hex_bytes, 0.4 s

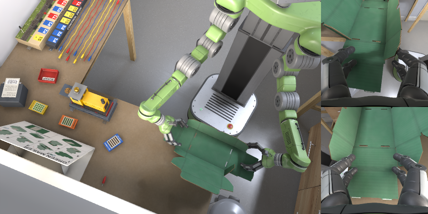R 130 1432 431, 69 67 -28, -38 0 -93, 87, tips 19 -52 147, 18 52 146, -18 53 147, -18 -53 147. L 463 1428 320, -75 61 25, 33 2 95, 91, tips 19 54 147, 18 -53 146, -18 -54 146, -18 54 147. Base. Camera 2281, 2 92 38, 100 -2 0

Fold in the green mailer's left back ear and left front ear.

8008008008008008004EC8008008008008008008007F47FA80080F7F386B67883B8A075682547B800800800800800800800800800800800800800800800
